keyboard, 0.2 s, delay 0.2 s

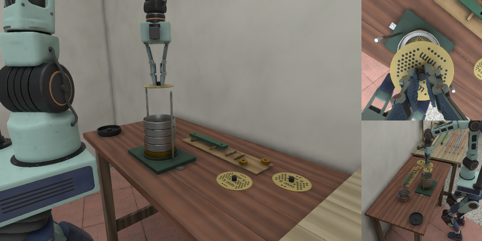R -79 73 796, 0 100 0, 100 0 -4, 13. Base. Camera 373, -1 27 96, 100 2 0

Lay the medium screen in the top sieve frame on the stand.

> f37 x13
